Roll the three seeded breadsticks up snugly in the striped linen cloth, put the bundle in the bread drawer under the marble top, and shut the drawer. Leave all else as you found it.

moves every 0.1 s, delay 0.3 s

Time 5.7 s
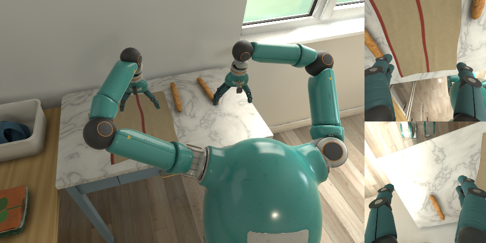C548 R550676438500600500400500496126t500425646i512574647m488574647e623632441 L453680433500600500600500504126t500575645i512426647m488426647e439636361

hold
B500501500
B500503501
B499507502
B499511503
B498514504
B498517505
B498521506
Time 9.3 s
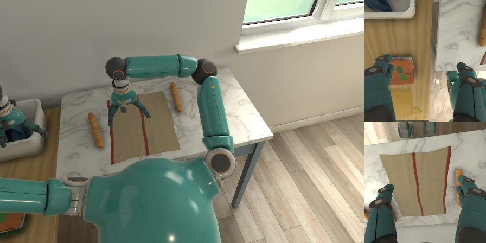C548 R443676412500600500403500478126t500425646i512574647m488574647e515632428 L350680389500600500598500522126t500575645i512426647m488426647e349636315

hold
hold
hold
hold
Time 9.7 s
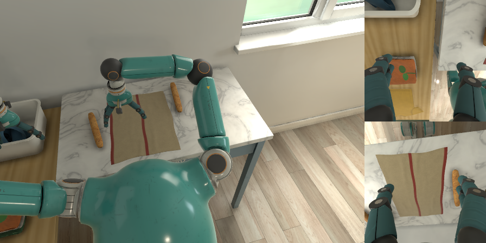C548 R441676411500600500403500477126t500425646i512574647m488574647e513632428 L348680388500600500597500522126t500575645i512426647m488426647e348636315

R507504511t500506500i500494500m500494500 Lt500494500i500506500m500506500
R515508524t500512500i500488500m500488500 Lt500488500i500512500m500512500
R523513537t500511500i500489500m500489500 Lt500488500i500512500m500512500
R529517546500501500500t500509499i500490499m500490499 Lt500490500i500511500m500511500
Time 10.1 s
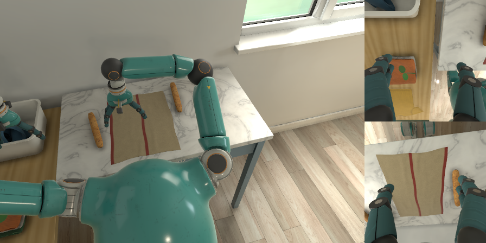C548 R442676413500600500403500477126t500426646i512572647m488572647e515633429 L348680388500600500597500522126t500574646i512427647m488427647e348636315

R532518551t500507500i500489500m500489500e535517510 Lt500493500i500511500m500511500
R532518552t500506500i500489500m500489500e533516507 Lt500495500i500511500m500511500
R532518552t500506500i500488500m500488500e529518506 Lt500495500i500511500m500511500
R532519552500501500500t500506500i500489500m500489500e527517504 Lt500494500i500511500m500511500
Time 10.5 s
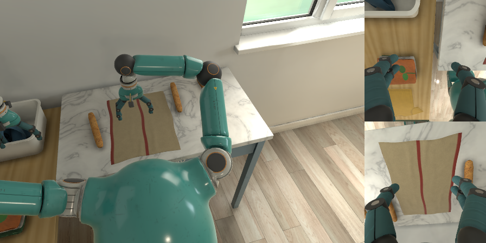C548 R452682429500600500402500478104t500439646i512559647m488559647e528640434 L348680388500600500597500522103t500561646i512441647m488441647e348636315

R532518553t500507500i500489500m500489500 Lt500493500i500511500m500511500
R532518552501501500500t500508500i500488500m500488500 Lt500492500i500511500m500511500
R533518552t500509500i500489500m500489500 Lt500491500i500511500m500511500
R532518552t500509500i500495500m500495500 Lt500491500i500505500m500505500
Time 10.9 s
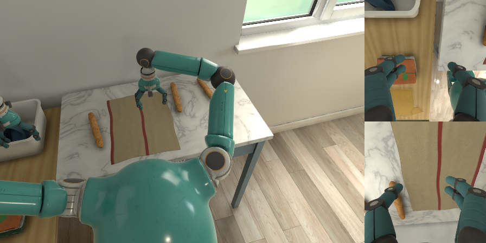C548 R466690452500600499402499479083t500446646i512546647m488546647e540647436 L348680388500600500597500522083t500554646i512454647m488454647e348636315

R531518551501501499500t500509500i500496500m500496500 Lt500491500i500505500m500505500
R529516548t500509500e500510503 Lt500491500
R522512537t500501499i500497499m500497499e499505501 Lt500499499
R515509525t500510498i500490498m500490498 Lt500490498i500510498m500510498
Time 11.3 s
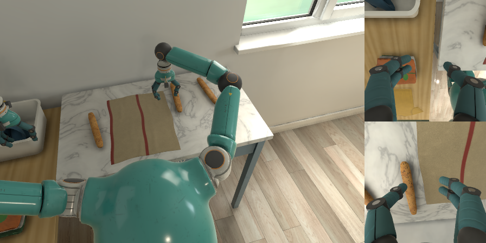C548 R481698475500600499402500480062t500456646i512535647m488535647e544654437 L348680388500600500597500522062t500544646i512464647m488464647e348636315

R508504512t500502500i500499500m500499500 Lt500498500i500501500m500501500
R502501503t500511498i500494499m500494499 Lt500489499i500506499m500506499
Rt500500501i500504501m500504501 Lt500499501i500496501m500496501
hold
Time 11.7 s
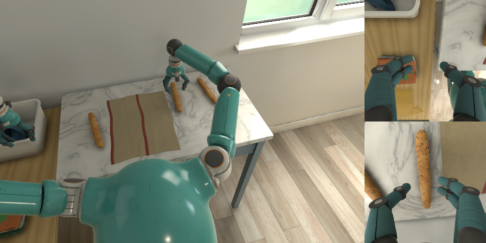C548 R490703489500600500402500481048t500464645i512529646m488529646e543656438 L348680388500600500597500522048t500536645i512470646m488470646e348636315

Rt500497501
Li500498500m500498500
hold
L500502502500499499500
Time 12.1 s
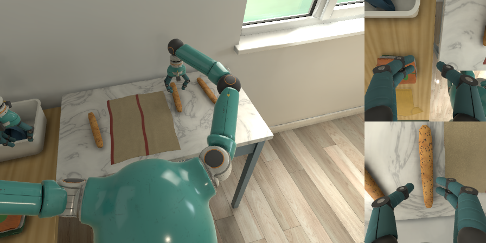C548 R490703489500600500402501480048t500466645i512531646m488531646e544656438 L348680388500600500597500522047t500533646i512468647m488468647e348636315

L500506504501498498500e493509503
L500510507501496496500e488515506
L501514511501495495500e485520510
L504517516501494494500e483523515
L508520521500494493500e482527521
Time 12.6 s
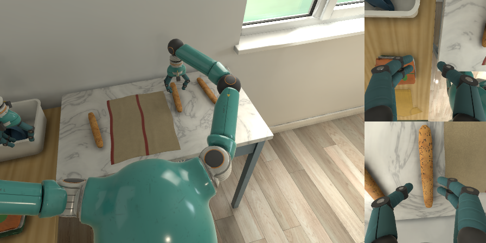C548 R490703489500600500402500481049t500466645i512532647m488532647e544656438 L348682389502600501597498524049t500533646i512467647m488467647e345639316

L512521525500494494500e482528528
L518521529499495494500e484529534
L525519533498496495500e488526540
L531518536497496497500e492524546
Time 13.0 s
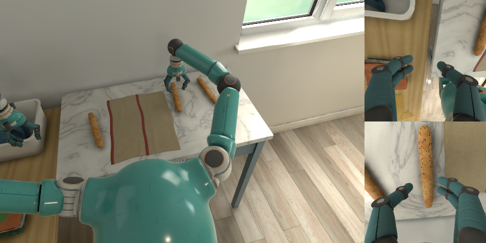C548 R490703489500600500402501481049t500466645i512532647m488532647e544656438 L351690397512599502594488533049t500533646i512467647m488467647e337650325

L536514536498497499500e498517549
L540510535498498501500e503513550
R500500500 L541506533498498503500e509505551
L542503530499499505500e513501549
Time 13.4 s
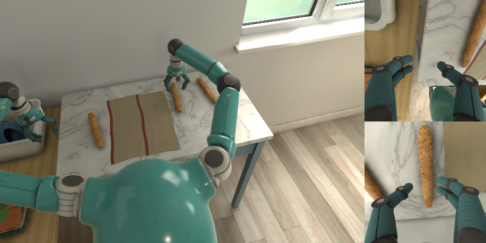C548 R490703489501600500402501481049t500466645i512532647m488532647e544656438 L363697411517598500591484539049t500533646i512467647m488467647e334660345

L540500526500499506500e516497544
L538499521500499506500e518493539
L533497517501499506500e518492533
L527496513502500506500e516493526
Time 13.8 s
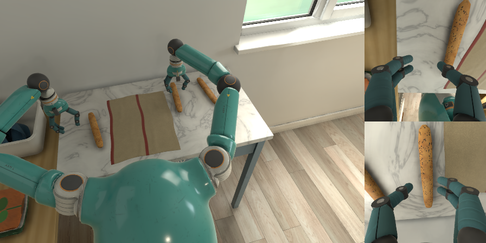C548 R490703489501600500402501481049t500466645i512532647m488532647e543656438 L381700425512599498591490541049t500533646i512467647m488467647e339661366

L520498508502500505500e513492518
L513498505501500503500
L506499503
L502500501500500500500
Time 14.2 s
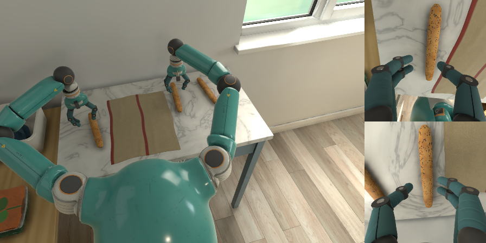C548 R490703489500600500402501481049t500466645i512532647m488532647e543656438 L394698432502600499591498542049t500533646i512467647m488467647e346658378

hold
hold
R497512501t500502500i500499500m500499500
R495525502500499500500t500504500i500497500m500497500
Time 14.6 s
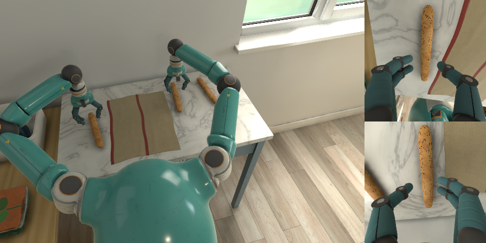C548 R489703489500600500402501481049t500466645i512532647m488532647e543656438 L397698433500600500591500542049t500533646i512467647m488467647e347657379

R496529502t500502500i500499500m500499500
R499525501500499501500
R500515500
R500505500500500500500
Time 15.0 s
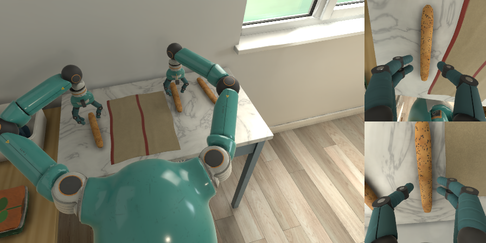C548 R488711490501600500402501480045t500468646i512531647m488531647e543660439 L397698433500600500591500542049t500533646i512467647m488467647e347657379

hold
R500499500
hold
hold
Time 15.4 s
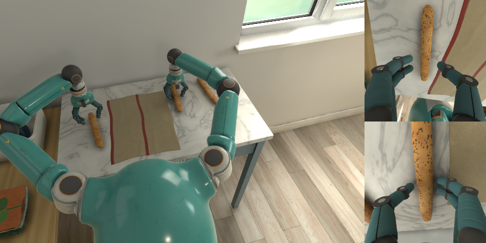C548 R488715490500600500402500479046t500468646i512531647m488531647e544662439 L397698433500600500591500542049t500533646i512467647m488467647e347657379

R501500500
hold
hold
hold
R500501500
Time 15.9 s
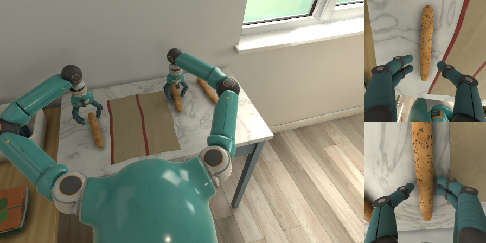C548 R488715490500600500402500479046t500468646i512531647m488531647e544662439 L397698433500600500591500542049t500533646i512467647m488467647e347657379

R500503500
R500505500
R500506500
R500506500
R500506500
R500500500
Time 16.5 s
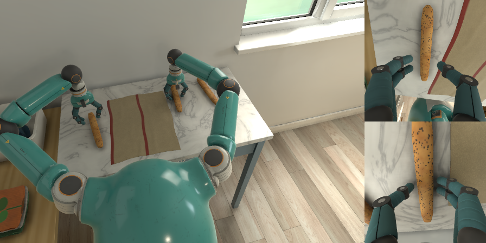C548 R488717490500600500402500479046t500468646i512531647m488531647e544663439 L397698433500600500591500542049t500533646i512467647m488467647e347657379

hold
hold
R501500500
hold
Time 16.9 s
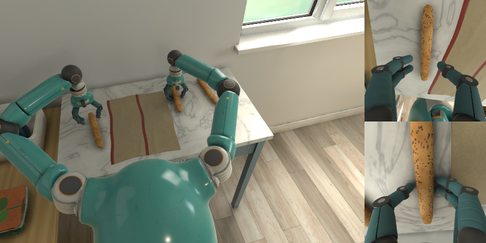C548 R488717490500600500402500479046t500468645i512531646m488531647e544663439 L397698433500600500591500542049t500533646i512467647m488467647e347657379

hold
Rt500507500i500493500m500493500
Rt500512500i500488500m500488500
Rt500512500i500488500m500488500
Rt500502500i500498500m500498500
Rt500504498i500498499m500498499
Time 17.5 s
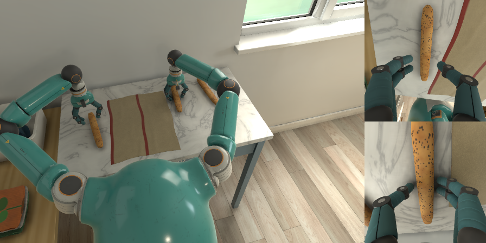C548 R488717490500600500402500479040t500471645i512529647m488528647e544663439 L397698433500600500591500542049t500533646i512467647m488467647e347657379

Rt500507497i500496498m500495498
Rt500508497i500495498m500494498
Rt500509498i500493498m500492498
hold
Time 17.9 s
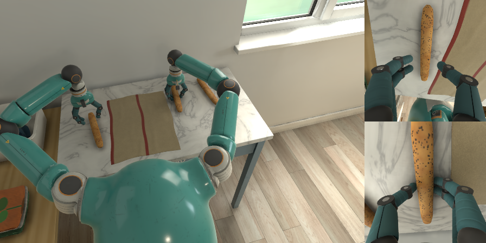C548 R488717490500600500402500479031t500476645i512524647m488524647e544663439 L397698433500600500591500542049t500533646i512467647m488467647e347657379

hold
hold
hold
hold
